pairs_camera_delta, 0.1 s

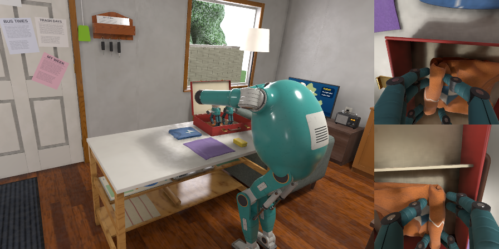R 308 -2 1879, -12 94 31, 48 33 -81, 36, tips 0 -27 145, 12 26 147, -12 26 147. L 213 5 1838, -1 93 37, -48 -33 81, 23, tips 0 21 144, 12 -20 146, -12 -19 145. Base. Camera 684, 6 -94 -34

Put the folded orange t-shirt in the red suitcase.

R: position x=+3 y=-5 z=-7 grip=-1 thumb thumb_x=+0 thumb_y=+0 thumb_z=+0 index index_x=+0 index_y=+0 index_z=+0 middle middle_x=+0 middle_y=+0 middle_z=+0 | L: position x=+4 y=-6 z=-7 rotation rx=-0.1 ry=+0.0 rz=-0.1 grip=+1 thumb thumb_x=+0 thumb_y=+1 thumb_z=+1 index index_x=+0 index_y=+0 index_z=+0 middle middle_x=+0 middle_y=+0 middle_z=+0 | base forward=+0 left=+0 turn_left=+0.0
